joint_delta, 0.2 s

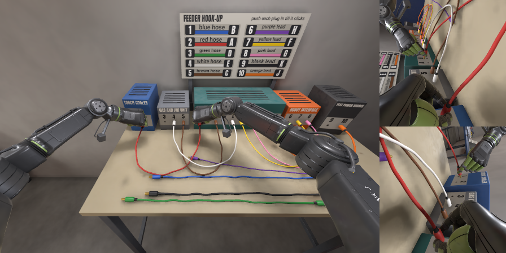R joints 80 22 -79 63 92 -42 -71, 686 -39 88, 63 2 -78, -3 100 0, 4, tips 16 33 124, 16 59 125, 7 45 62, -10 43 56, -22 42 51. L joints 73 46 -68 69 106 -50 -95, 662 241 88, 64 -2 -77, 2 100 0, 4, tips 16 -33 124, 16 -59 126, 6 -45 63, -10 -43 56, -22 -42 51. Torso joints 395. Base. Camera 111 2 516, 79 1 -62, 1 -100 0

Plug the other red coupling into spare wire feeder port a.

R483472520435532488440496t501512496i502487496m500500500r500500500l500500500 L491474506450511487469496t502488497i502513496m500500500r500500500l501501501 B500500500
